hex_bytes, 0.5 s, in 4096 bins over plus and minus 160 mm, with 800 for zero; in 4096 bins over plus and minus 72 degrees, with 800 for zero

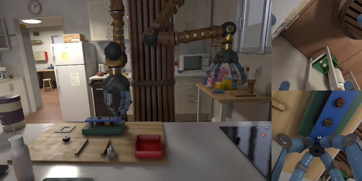R -99 269 753, 0 100 0, 41 0 91, 25, tips 0 -22 179, 23 0 177, 0 23 178, -23 0 178. L 501 187 935, 0 100 0, -100 0 3, 195, tips 0 110 179, 110 0 179, 0 -110 179, -110 0 179. Camera 1231, -1 22 97, 100 5 0

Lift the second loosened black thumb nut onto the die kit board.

3E8913941804803B91F388008327E77C38017DB7FE7B87DC8498007DD8027FB803800800800000800800800800800800800800800800800800
